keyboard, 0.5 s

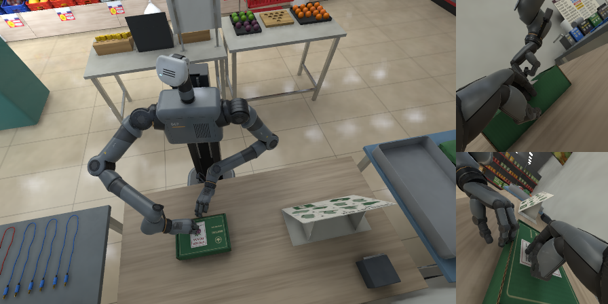R -207 1107 290, 36 93 4, 93 -36 -3, 0, tips 24 44 80, 24 52 125, 6 44 75, -13 40 67. L -187 1140 375, -17 77 -62, 21 64 74, 26, tips 17 -26 123, 25 -68 125, 6 -68 125, -13 -40 66. Base. Camera 1975, -3 83 55, 100 4 0

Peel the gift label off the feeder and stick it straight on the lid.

R> d1 s38 index 0 -2 -1 L> x1 B 0 0 -0.1
